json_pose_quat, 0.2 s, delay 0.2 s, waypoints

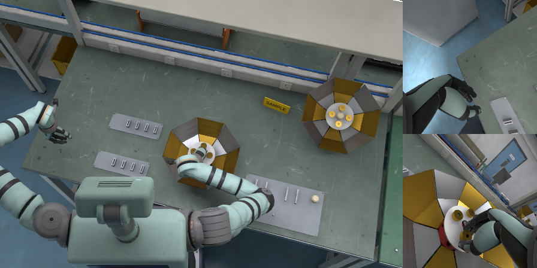R 374 -190 111, -1 0 -100, 87 -50 -1, 18, tips 13 24 104, 20 54 105, 5 55 105. L 429 321 216, -1 -60 -80, 15 -80 59, 16, tips 13 -25 105, 20 -54 105, 6 -54 106. Base. Camera -234 -222 1718, 41 1 -91, 0 -100 -1
{"right": {"position": [0.374, -0.190, 0.111], "rotation": [0.004, -0.866, -0.500, 0.004], "gripper": 0.018, "thumb": [0.013, 0.024, 0.104], "index": [0.020, 0.054, 0.105], "middle": [0.005, 0.055, 0.105]}, "left": {"position": [0.429, 0.321, 0.216], "rotation": [0.312, 0.947, 0.070, -0.029], "gripper": 0.016, "thumb": [0.013, -0.025, 0.105], "index": [0.020, -0.054, 0.105], "middle": [0.006, -0.054, 0.106]}, "base": [0.000, 0.000, 0.000]}

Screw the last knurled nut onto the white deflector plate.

{"right": {"position": [0.376, -0.188, 0.111], "rotation": [-0.003, -0.938, -0.347, 0.001], "gripper": 0.003, "thumb": [0.014, 0.036, 0.101], "index": [0.019, 0.049, 0.103], "middle": [0.005, 0.051, 0.104]}, "left": {"rotation": [0.315, 0.946, 0.068, -0.027], "thumb": [0.012, -0.025, 0.105], "index": [0.020, -0.053, 0.105]}}
